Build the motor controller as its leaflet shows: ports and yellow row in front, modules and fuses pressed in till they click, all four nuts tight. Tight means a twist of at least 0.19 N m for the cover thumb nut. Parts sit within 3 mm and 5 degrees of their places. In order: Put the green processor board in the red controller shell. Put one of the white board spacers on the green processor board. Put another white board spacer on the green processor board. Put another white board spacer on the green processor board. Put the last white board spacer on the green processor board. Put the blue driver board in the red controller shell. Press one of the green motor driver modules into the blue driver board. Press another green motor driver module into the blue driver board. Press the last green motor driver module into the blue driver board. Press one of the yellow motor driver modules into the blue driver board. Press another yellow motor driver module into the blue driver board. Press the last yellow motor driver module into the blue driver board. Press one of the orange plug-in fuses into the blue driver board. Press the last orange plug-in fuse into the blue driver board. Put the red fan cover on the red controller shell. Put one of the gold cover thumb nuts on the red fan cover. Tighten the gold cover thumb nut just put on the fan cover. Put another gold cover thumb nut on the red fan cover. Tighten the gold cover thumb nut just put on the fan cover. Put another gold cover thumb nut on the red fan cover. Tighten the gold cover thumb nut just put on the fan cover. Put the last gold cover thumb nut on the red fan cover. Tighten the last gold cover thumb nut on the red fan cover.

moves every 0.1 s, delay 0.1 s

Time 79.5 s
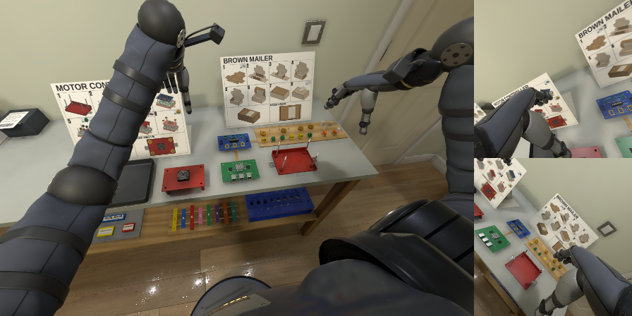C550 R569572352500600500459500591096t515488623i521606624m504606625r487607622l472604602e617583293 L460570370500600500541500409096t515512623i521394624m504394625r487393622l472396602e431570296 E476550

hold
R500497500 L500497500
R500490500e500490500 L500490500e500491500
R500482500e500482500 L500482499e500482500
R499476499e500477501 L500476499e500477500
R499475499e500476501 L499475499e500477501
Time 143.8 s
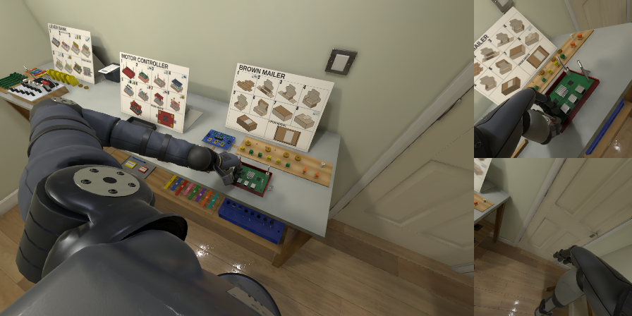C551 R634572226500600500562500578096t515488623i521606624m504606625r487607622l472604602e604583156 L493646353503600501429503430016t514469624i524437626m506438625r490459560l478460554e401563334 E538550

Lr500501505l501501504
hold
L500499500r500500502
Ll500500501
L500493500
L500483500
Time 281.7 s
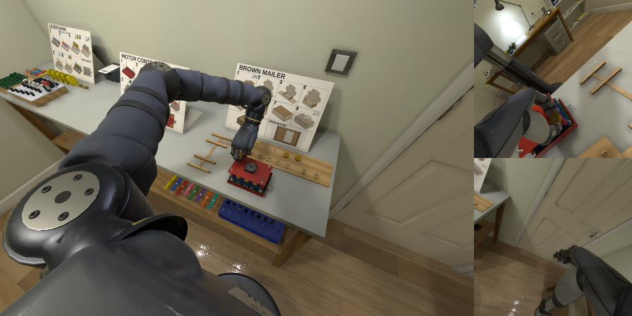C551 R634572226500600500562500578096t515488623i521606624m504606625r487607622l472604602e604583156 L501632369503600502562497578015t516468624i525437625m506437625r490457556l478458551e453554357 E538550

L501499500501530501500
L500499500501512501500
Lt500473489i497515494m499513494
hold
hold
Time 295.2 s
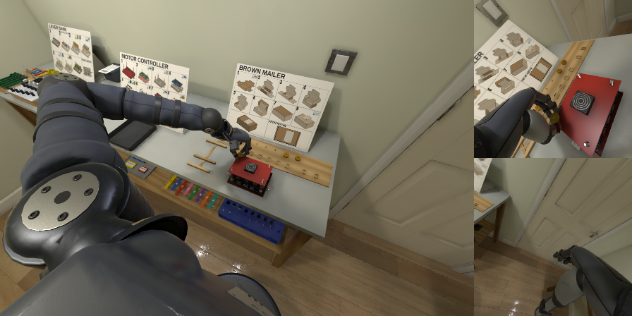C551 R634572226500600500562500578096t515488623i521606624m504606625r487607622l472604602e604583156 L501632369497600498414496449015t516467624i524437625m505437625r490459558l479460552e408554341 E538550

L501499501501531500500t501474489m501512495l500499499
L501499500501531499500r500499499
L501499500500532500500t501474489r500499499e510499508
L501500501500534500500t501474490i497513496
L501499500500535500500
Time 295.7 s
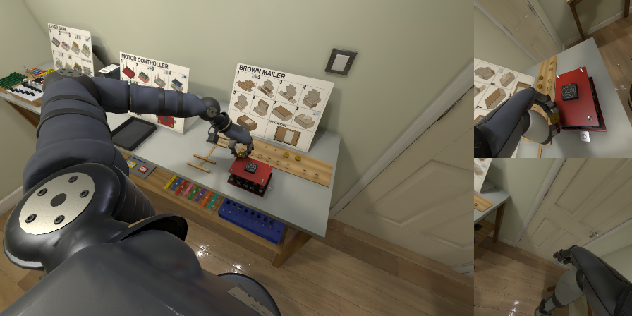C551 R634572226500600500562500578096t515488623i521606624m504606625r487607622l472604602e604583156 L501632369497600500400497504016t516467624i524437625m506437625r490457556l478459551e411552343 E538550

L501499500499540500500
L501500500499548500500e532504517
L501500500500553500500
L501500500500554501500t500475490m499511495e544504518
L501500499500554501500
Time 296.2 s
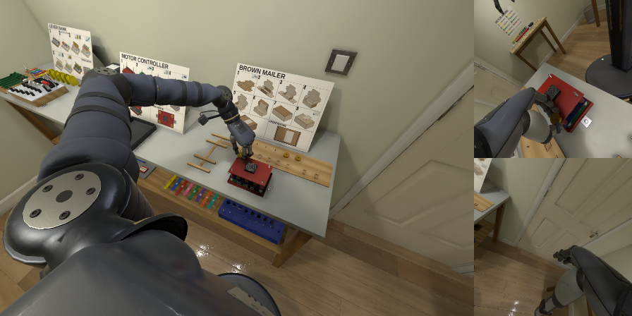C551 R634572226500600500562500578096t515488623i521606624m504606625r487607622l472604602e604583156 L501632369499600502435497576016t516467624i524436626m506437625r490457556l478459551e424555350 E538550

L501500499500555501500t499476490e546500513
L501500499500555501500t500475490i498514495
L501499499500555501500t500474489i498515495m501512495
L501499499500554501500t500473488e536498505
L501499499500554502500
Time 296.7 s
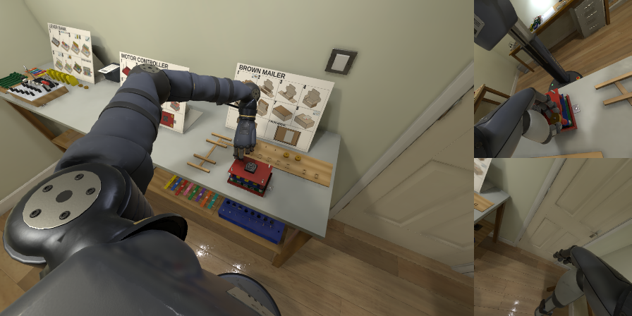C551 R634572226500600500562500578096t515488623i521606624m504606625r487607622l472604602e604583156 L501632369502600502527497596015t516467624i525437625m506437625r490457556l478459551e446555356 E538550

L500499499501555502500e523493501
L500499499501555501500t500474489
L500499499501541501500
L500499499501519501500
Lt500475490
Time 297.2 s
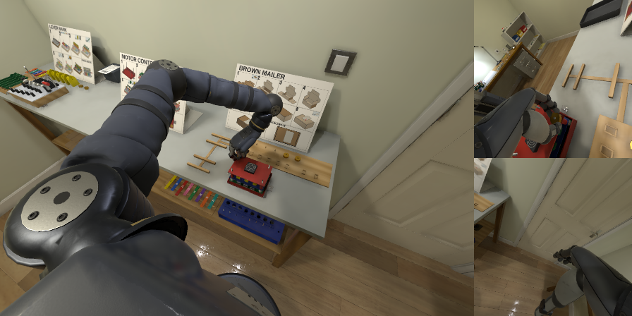C551 R634573226500600500562500578096t515488623i521606624m504606625r487607622l472604602e603584156 L501633369503600501590497544015t516467624i525437625m507436625r490457556l478459551e456553357 E538550

hold
hold
hold
Lt500483494i497509497m499509497
L499500499500498500500t500495498i499503499m500503499
L499500499500496500500t500501500i500499500m500499500e501497501
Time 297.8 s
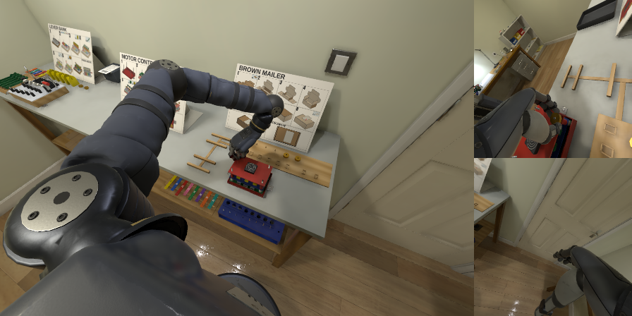C551 R634573226500600500562500578096t515488623i521606624m504606625r487607622l472604602e604584156 L501633369503600501590497543016t515468624i525437625m506436625r490457556l478459551e456553357 E538550

L500500499500491500500t500502500i501498500m501498500
L500500499500474500500t500502500i500496500m500496500
L500500500500456500500t500504500i500496500m500495500r500500501
L499500501500448500500t500506500i499496500m500496500r500503503l501502503e483505499
L498500501500447500500m500498500r500502506l501502505
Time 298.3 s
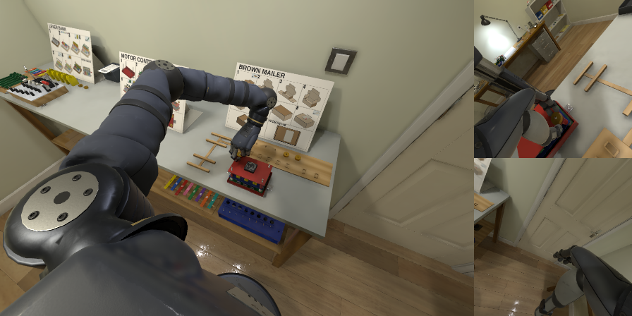C551 R634572226500600500562500578096t515488623i521606624m504606625r487607622l472604602e604583156 L501632369502600502561497579025t515472624i525432626m506431625r490457556l478459551e454554357 E538550

L498500501500447500500t500502500i499499500l500501504
L499501500500446499500r500500503l500501502e464502495
L500500500500446499500r500500502l500500502
L499500500500446499500r500500502
L498500500500447499500
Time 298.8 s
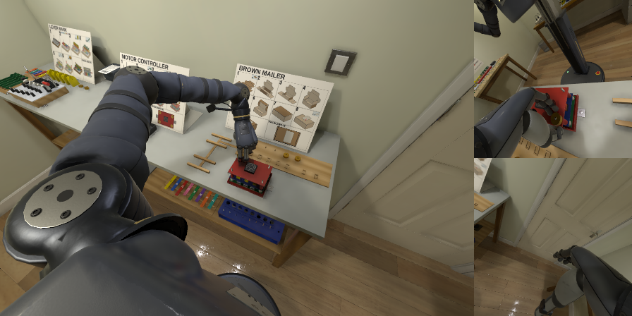C551 R634573226500600500562500578096t515488623i521606624m504606625r487607622l472604602e603584156 L501633369499600503468497595030t515476624i524430626m506430625r490460562l478461556e438556355 E538550

L498500500500447499500r500500502l500500502e457494485
L499500499500446500500r500500502
L500499499500447500500r500500502
L500500499501455499500l501500501
L500500499501462499500r500500501l501500501
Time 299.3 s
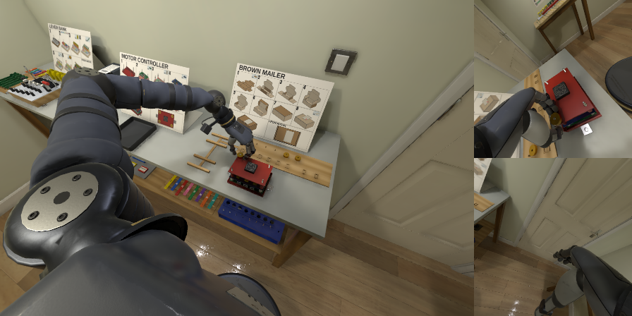C551 R634572226500600500562500578096t515488623i521606624m504606625r487607622l472604602e604583156 L501632369496600500404496527030t515475624i524431626m506430625r490460565l478461558e417553347 E538550

L500500499500466499500
L500500499500468500500
L500500499500469500500
L500499499500469500500
L500500500500468500500
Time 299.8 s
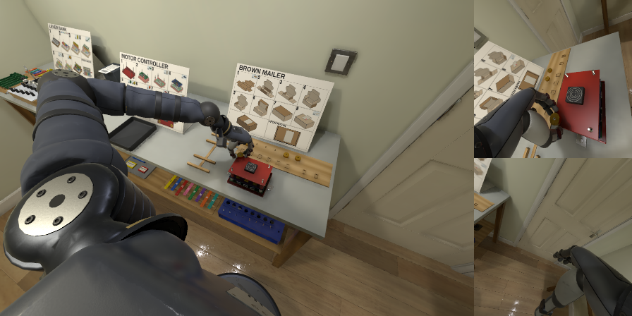C551 R634572226500600500562500578096t515488623i521606624m504606625r487607622l472604602e604583156 L501632369497600499405497468030t515475624i524431626m506430625r490460566l479461559e409552342 E538550

L500500500500466500500
L501500501501465500500
L501499501501462500500
L501500501500454500500
L501500500500448500500
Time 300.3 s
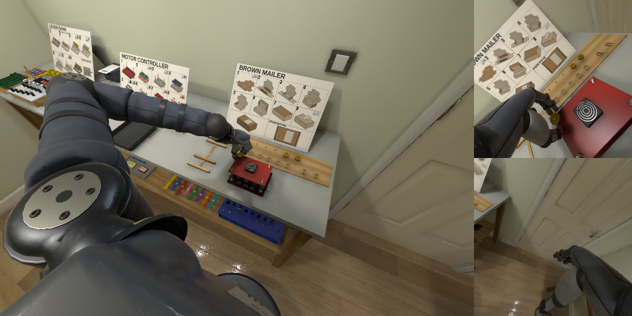C551 R634572226500600500562500578096t515488623i521606624m504606625r487607622l472604602e604583156 L501632369498600497445497417030t515475624i524431626m506430625r490460566l479461559e411554343 E538550

L501500500501446500500
L501500500500446501500e545510520
L500501500500446501500
L500501500500454501500e540506513
L500501499500475501500
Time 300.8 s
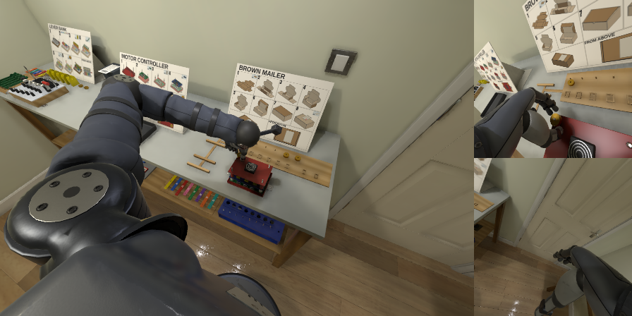C551 R634572226500600500562500578096t515488623i521606624m504606625r487607622l472604602e604583156 L501632369502600498537497407030t515475624i524431626m506430625r490460566l479461559e430560352 E538550

L500499500499492501500
L499500499
hold
hold
Lt500498500i500503500m500502500
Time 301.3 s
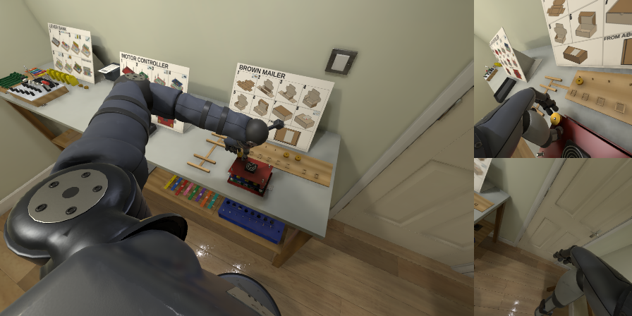C551 R634572226500600500562500578096t515488623i521606624m504606625r487607622l472604602e604583156 L501632369502600497550497413030t515475624i524431626m506430625r490460566l479461559e437560354 E538550

L500500500500501500500t500496500i500506500m500505500
L500500500500502500500
L500500500500503500500t500496500i500506500m500505500
L500500500500504500500t500497500i499501499m500505500
L500500500500508500500t500497500m500501500
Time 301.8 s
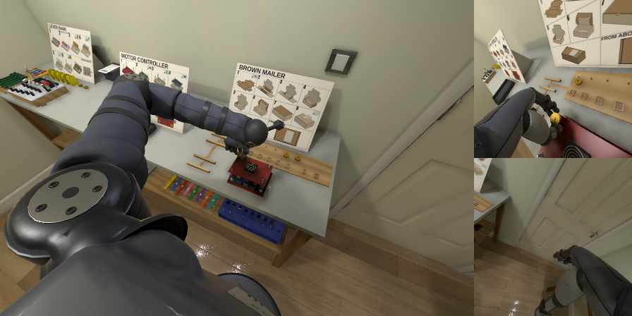C551 R634572226500600500562500578096t515488623i521606624m504606625r487607622l472604602e604583156 L501632369501600497547497412021t515471624i524436626m506435626r490460566l479461559e436560354 E538550

L500500499500525500500t500494499i499506499m500503499
L500499499500542500500t502480493i498514496m499510495r500500498l500500498
L499499500500551500500t503472489i498518495m499515493r500500497
L500499500500553499500t503470487i497519493m499516492l501500497e458489481
L500499500500553499500t503467484i497520492m500517492r500500497
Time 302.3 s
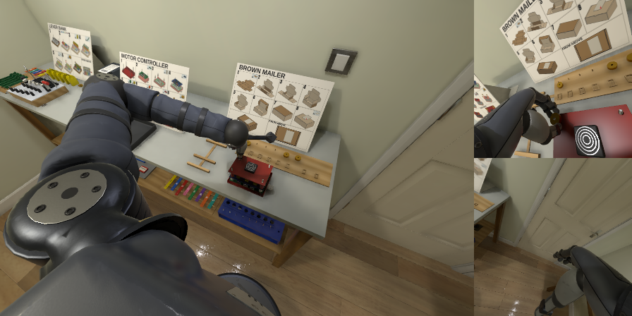C551 R634572226500600500562500578096t515488623i521606624m504606625r487607622l472604602e604583156 L501632369499600497486497401016t516468624i524438625m505438625r490460564l479461558e423558350 E538550

L500499500500552499500t503464482i496521492m500517492r500500497l501499498
L500499500500545499500t503466483i496520492l500500498
L500499500500538499500t503468485i496518493m499516492r500500497l500500498e487493492
L500499500500535500500t502473488i497516493m500514493l500500498
L500499500500533500500t502476490i497515494m500512494r500500497l500499498
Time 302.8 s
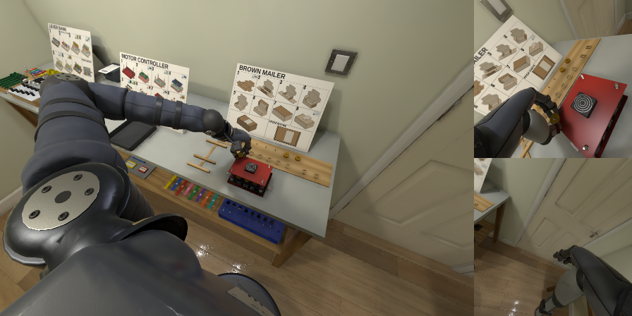C551 R634572226500600500562500578096t515488623i521606624m504606625r487607622l472604602e604583156 L501633369497600498418497443015t516468624i525438626m505438625r490460560l479461554e409554342 E538550

L500499500500531500500t501478491i497514495m500511495l500499498
L500499500500530500500t501478492i497513496r499499498l500499498
L500499500500531500500
L500499500500534500500t501476490i497514495l500499499
L500499500500536499500r500499499e511512506
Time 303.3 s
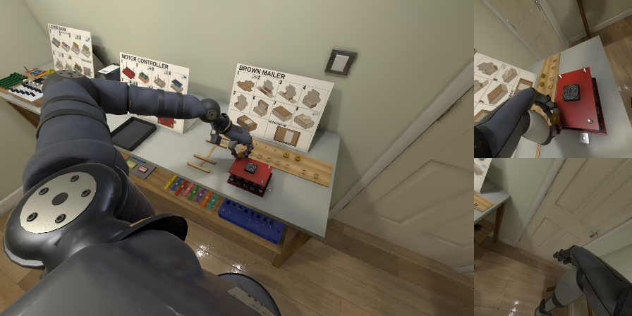C551 R634573226500600500562500578096t515488623i521606624m504606625r487607622l472604602e604583156 L501633369496600500400496497015t516468624i525438626m505438625r490459557l479459552e410553343 E538550

L500500500500539499500
L500499500500545500500t501474489i497516494m500512494r500499499
L501499500500551501500t501473489m500513494r500499499
L501499500500554500500
L501499500500554500500t500472488
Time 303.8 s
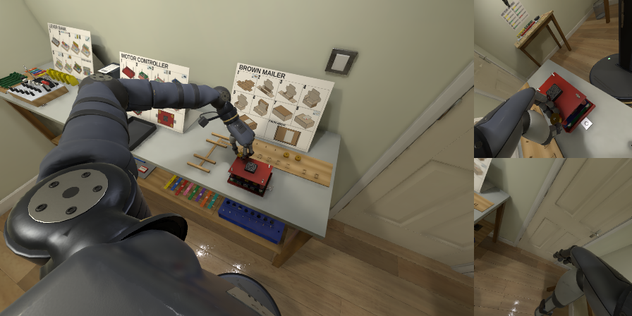C551 R634572226500600500562500578096t515488623i521606624m504606625r487607622l472604602e604583156 L501632369498600502428497570015t517468624i525438625m505438624r490458556l478458551e421558349 E538550

L500499499500554501500t499473489m501512495r500499500e544502514
L500499499501554501500
L500499499501554501500e542495510
L500499499500554501500t497474489m500511495
L500499500501554502500t497475490i497515495e532494504
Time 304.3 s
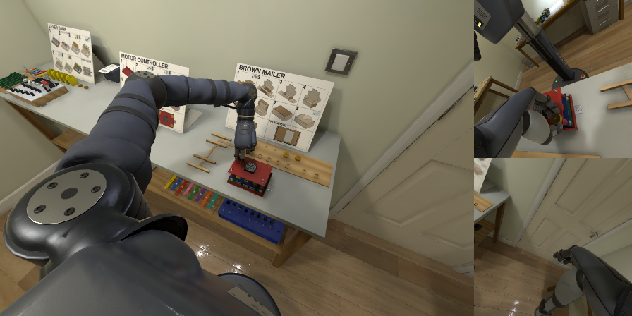C551 R634572226500600500562500578096t515488623i521606624m504606625r487607622l472604602e604583156 L501632369502600502517497598015t518468624i525438625m506439625r490457556l478458551e443559355 E538550

L500499500501544502500t496476491m500509496
L499499500501524501500t495477491i497515495
hold
Lt494478491i497514495
hold
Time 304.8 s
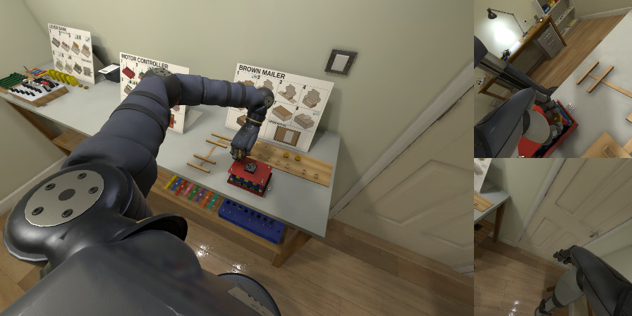C551 R634572226500600500562500578096t515488623i521606624m504606625r487607622l472604602e604583156 L501632369502600502562497578015t518469624i525437626m506439625r490457556l478458551e452558357 E538550

hold
hold
Lt494476490i497515494
hold
L499498500
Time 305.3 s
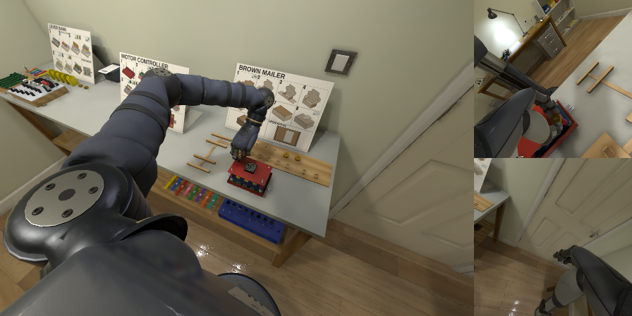C551 R634572226500600500562500578096t515488623i521606624m504606625r487607622l472604602e604583156 L501632369502600502562497578016t517469624i524437625m506438625r490457556l478458551e452558357 E538550

Lt495474489i498516494m500511495
Lt496473488m500512494
L500498500500503500500t496472488
L499498500500518500500
L499498500500534500500e509493501
L499498500500529500500
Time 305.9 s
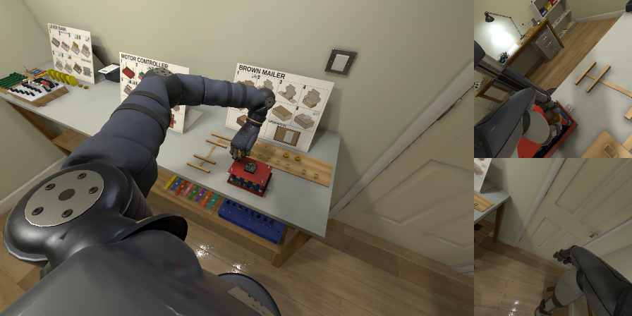C551 R634572226500600500562500578096t515488623i521606624m504606625r487607622l472604602e604583156 L501632369502600502569497572015t517469624i525438625m505438625r490457556l478458551e453558357 E538550

hold
L501499498500503500500t494473488i497512496m500513494
hold
Lt496479492i497508497m500511495
L501499497500500500500t497492498i499503499m500504499
L501498497500498500500t500501500i500499500m500499500
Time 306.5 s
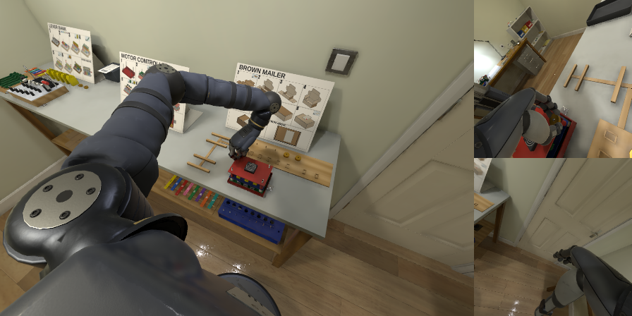C551 R634572226500600500562500578096t515488623i521606624m504606625r487607622l472604602e604583156 L501632369502600501585497552014t517468624i524441625m505437625r490457556l478458551e454556357 E538550

L501498498500496500500t500502500i501499500m500498500
L501499498500492500500t499503500i500498500m500497500
L501499498500478500500t499503500i500497500m500496500
L500500499500463500500t498505500i500493500m500495500r500500503l501502502
L499501500500455500500t498504500i499493500m501497500r500500504l501502506e485503499
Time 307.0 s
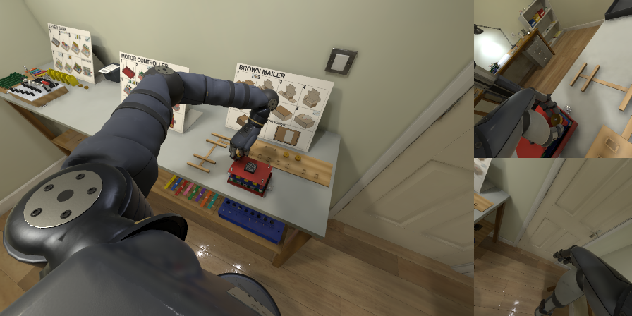C551 R634572226500600500562500578096t515488623i521606624m504606625r487607622l472604602e604583156 L501631369502600502570497571023t517473624i525436625m505433625r490457556l478458551e453557357 E538550

L499501501500453499500i498495500r500501504
L499500501500453499500r500503506l500501503
L498500500500453500500i499500500l500500502
L499499500500453500500l500500502e467499494
L500500500500453499500r500500502l500500502
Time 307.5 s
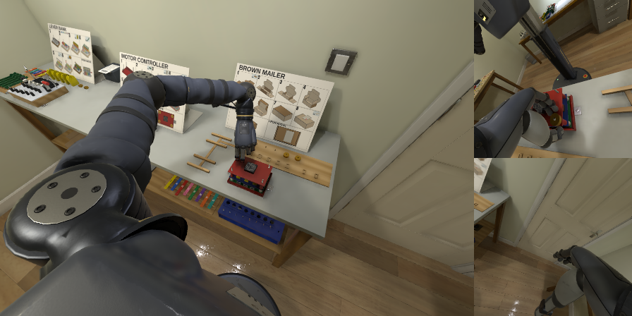C551 R634572226500600500562500578096t515488623i521606624m504606625r487607622l472604602e604583156 L501632369499600503492497600030t516476624i524430625m506431625r490460564l479461557e442559355 E538550

L500499500500453499500r500500502l500500502
L499499499500455499500e462496487
L499500500500470499500
L500500500500488499500
hold
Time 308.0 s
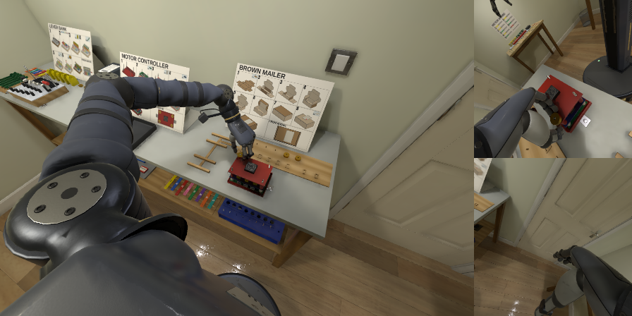C551 R634572226500600500562500578096t515488623i521606624m504606625r487607622l472604602e604583156 L501632369498600502429498571030t516476624i524430625m506431625r490460566l478461559e425557350 E538550

hold
hold
hold
hold
L500501499
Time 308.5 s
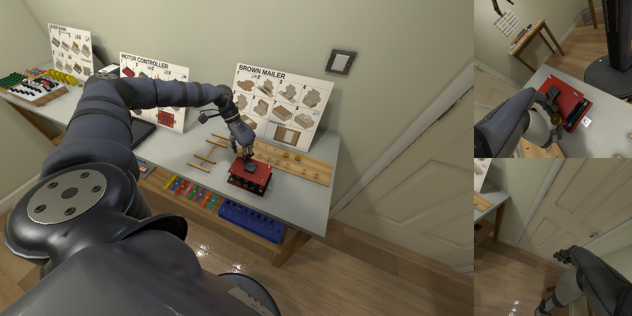C551 R634572226500600500562500578096t515488623i521606624m504606625r487607622l472604602e604583156 L501632369498600502429498571030t516476624i524430625m506431625r490460566l478461559e424557350 E538550

hold
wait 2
Lt499494500i500507500m500505500
L500499500500501500500t499490500i500510500
L500500500500502500500i500505500m500505500
L500500500500503500500t500497500i500502500m500505500
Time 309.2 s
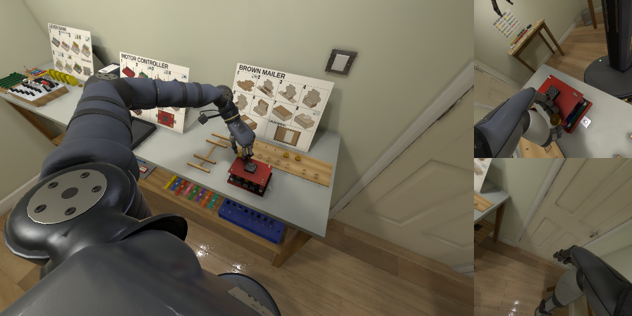C551 R634572226500600500562500578096t515488623i521606624m504606625r487607622l472604602e604583156 L501632369498600502430498571022t515472624i524436625m506434625r490460566l478461559e424557350 E538550

L500500500500504500500t501495499i499505499m500503499
L500500500500508500500t502479493i498513496m499510496r500500498l500500498
L500500500500523500500t503471488i498516494m499513493r500500497l501500497
L500500501500537500500e531502511
L500500500500528500500t501470487i497517494m500514494r500500497l501499497
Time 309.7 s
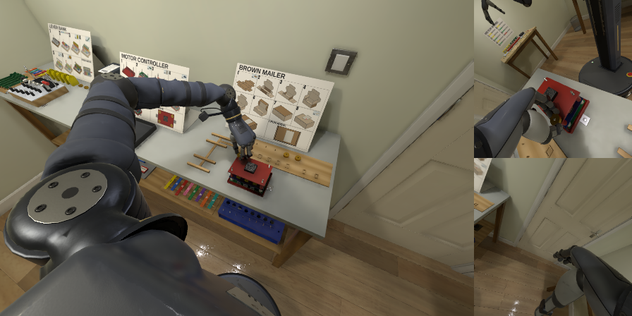C551 R634572226500600500562500578096t515488623i521606624m504606625r487607622l472604602e604583156 L501632369499600502444498583016t517469624i524437626m506437625r490460565l479461558e428558352 E538550

L500499500500511501500t498468484i496520492m500514493r500500497
Lt496465482i496521491m500516492l500500498
Lt496466483r500500497l500500498
Lt495468484l500500498
Lt494470485i495517493m501516493r500499497l500499498
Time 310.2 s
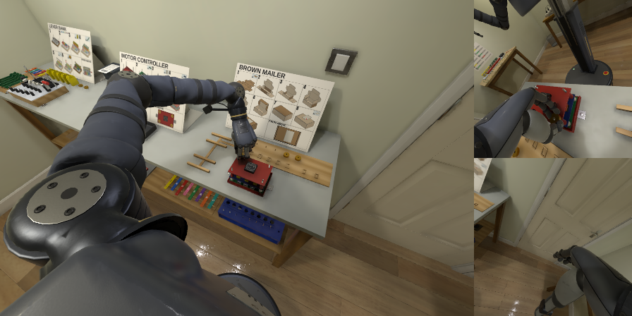C551 R634572226500600500562500578096t515488623i521606624m504606625r487607622l472604602e604583156 L501632369499600502466498594012t521466623i525439625m504438624r490460561l479460554e434558354 E538550

L501499499t493471486i495516494m501515493l500499498
L502498499t492473487i496515494m501514494r500499498
Lt492474488m501513494r499499498l500499499
Lt491474488i497514494l500499499
Lt491475489i497513495m501513494r499499499
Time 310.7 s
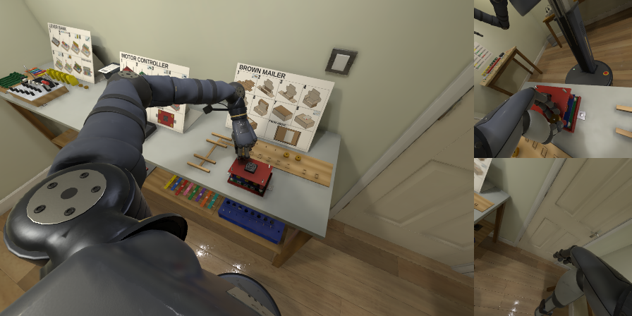C551 R634572226500600500562500578096t515488623i521606624m504606625r487607622l472604602e604583156 L501632369499600502465498594013t520467623i525440625m504437625r490459557l478459551e434558353 E538550

Lt490476489m501512494r500498499
L502499500501511499500
L502499500501530499500t490476489
L503498500500533500500t490474488m501513494
L502499499500519501500t491470486i496516494m501514494
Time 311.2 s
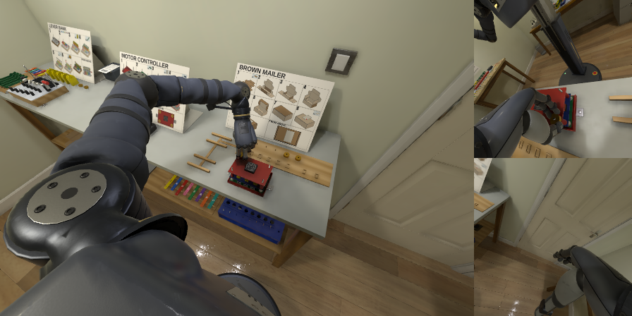C551 R634572226500600500562500578096t515488623i521606624m504606625r487607622l472604602e604583156 L501632369500600503490497599015t516468623i525438625m505438624r490457556l478458551e438559354 E538550

L501499499500506500500t496470486i496518493
L499498499t495470486i496519492
L500499499
Lt497484495i498510497m501507497
L500498499500500500500t501500500i499500500m500500499e500496500
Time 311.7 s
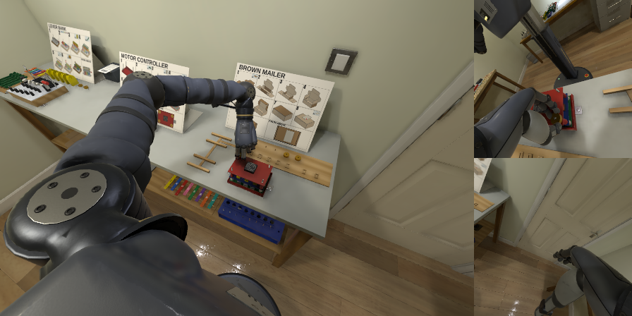C551 R634572226500600500562500578096t515488623i521606624m504606625r487607622l472604602e604583156 L501632369500600503499497600015t515468623i525437625m505438624r490457556l478458551e441559355 E538550

R500500500 L500498499500498500500t500501500i499498500m500498500e499496500
L500499499500495500500t499502500i499497500m500497500
R500500499 L500499499500485500500t499503499i500496500m500496500
L500499500500468500500t499505500i500495500m500494500r500501502l500501501
L499500500500456500500t499505500m501496500r500503503l501503503e464497490
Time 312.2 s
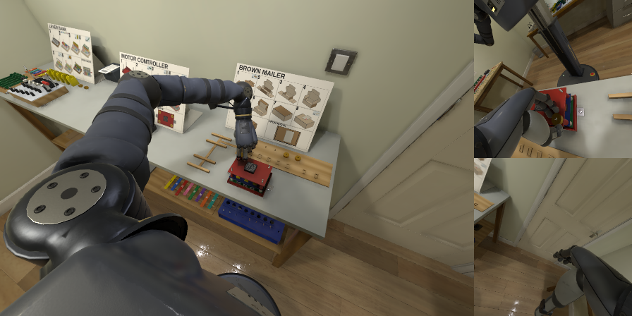C551 R634572226500600500562500578096t515488623i521606624m504606625r487607622l472604602e604583156 L501632369500600503482497598023t516472623i525433626m505435624r490457556l478458551e439559355 E538550

L498500500500452500500t499503501i499498500m501497501r500502506l500501504
L499499500500462500500i499500500r500501504l500501503
L500500500500480499500r500500503l500499504
Lr500500502l501501504
Lr500500502l501501504
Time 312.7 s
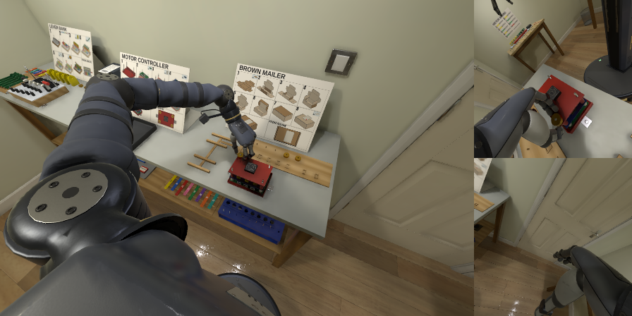C551 R634572226500600500562500578096t515488623i521606624m504606625r487607622l472604602e604583156 L501632369498600502429497571030t515476624i524431625m506430625r490459562l478460556e424558350 E538550

Lr500500502
L499500500r500500502
Lr500500502
L498501500r500500502
R500500500
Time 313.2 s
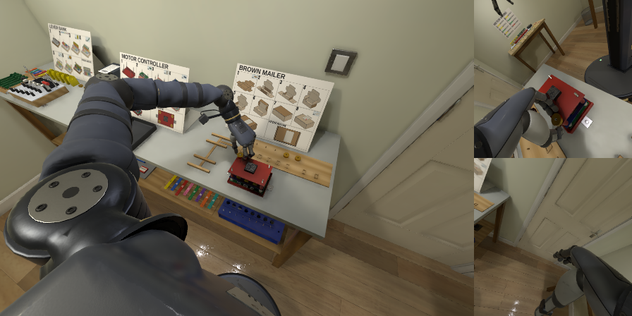C551 R634572226500600500562500578096t515488623i521606624m504606625r487607622l472604602e604583156 L501632369499600502429498571030t515476624i524431625m506430625r490460565l479461559e424558350 E538550

hold
hold
L500500500500501501500t500495500i500505500m500505500
hold
L500499500500502500500t500495500i500505500m500505500
L500499500500502500500t500496500i500506500m500505500
